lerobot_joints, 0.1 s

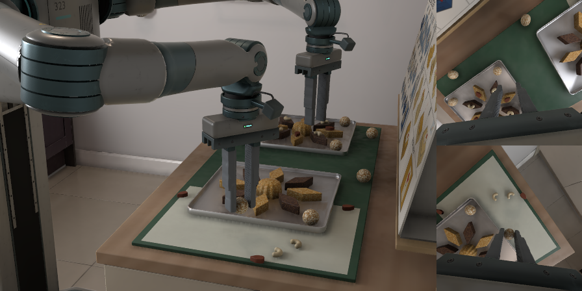R joints 88 42 -95 112 -95 84 -65, 563 -196 64, 1 0 -100, -71 -71 -1, 29. L joints 95 44 -101 99 93 -82 28, 626 263 95, 0 0 -100, -44 -90 0, 38. Torso joints 661. Base. Camera 815 -1119 518, -29 90 -34, 95 31 0
{"right_j1.pos": 87.7, "right_j2.pos": 41.7, "right_j3.pos": -95.2, "right_j4.pos": 111.6, "right_j5.pos": -94.8, "right_j6.pos": 84.1, "right_j7.pos": -64.6, "right_grip.pos": 22, "left_j1.pos": 95.4, "left_j2.pos": 44.0, "left_j3.pos": -101.2, "left_j4.pos": 98.8, "left_j5.pos": 92.5, "left_j6.pos": -82.0, "left_j7.pos": 28.3, "left_grip.pos": 30, "t1.pos": 661.5, "forward.pos": 0.0, "left.pos": 0.0, "turn_left.pos": 0.0}

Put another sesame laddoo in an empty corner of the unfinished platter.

{"right_j1.pos": 87.2, "right_j2.pos": 39.5, "right_j3.pos": -95.8, "right_j4.pos": 120.6, "right_j5.pos": -96.1, "right_j6.pos": 84.3, "right_j7.pos": -53.4, "right_grip.pos": 21, "left_j1.pos": 95.2, "left_j2.pos": 44.0, "left_j3.pos": -101.2, "left_j4.pos": 98.8, "left_j5.pos": 92.3, "left_j6.pos": -81.8, "left_j7.pos": 28.4, "left_grip.pos": 30, "t1.pos": 664.0, "forward.pos": 0.0, "left.pos": 0.0, "turn_left.pos": 0.0}
